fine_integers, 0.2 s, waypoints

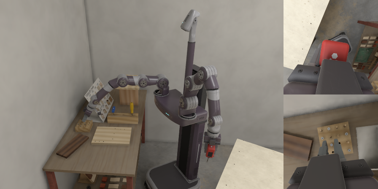R 688 -383 861, 44 -24 -87, -47 -88 0, 21. L 83 474 970, 0 0 -100, 77 -64 0, 46. Base. Camera 920 1270 1908, -38 -81 -45, -91 42 0
68785,-38332,86067,28302,-7004,7574,2125,8325,47420,97019,-28386,-13384,-31,4573,0,0,0

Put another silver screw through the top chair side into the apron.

68835,-38261,84271,28393,-6950,7568,2125,8320,47408,97123,-28377,-13379,-35,3580,8,2,3
